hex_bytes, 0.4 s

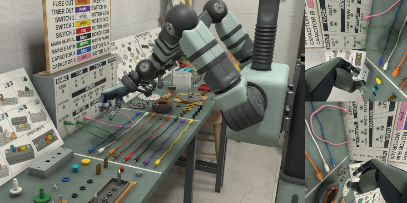R 0 438 1476, 21 81 55, -93 -1 37, 11, tips 12 23 105, 13 56 106, 5 36 62, -8 34 55. L -140 432 1121, -23 81 -54, 93 1 -38, 10, tips 12 -23 105, 13 -56 105, 5 -36 62, -8 -34 55. Base. Camera 566, 1 32 95, 100 -3 0

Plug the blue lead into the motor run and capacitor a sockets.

9D9A219D7800800800DE580080080080080080080080080080080080094E5CEA868058067FEDEC800800800800800800800800800800800800800800800
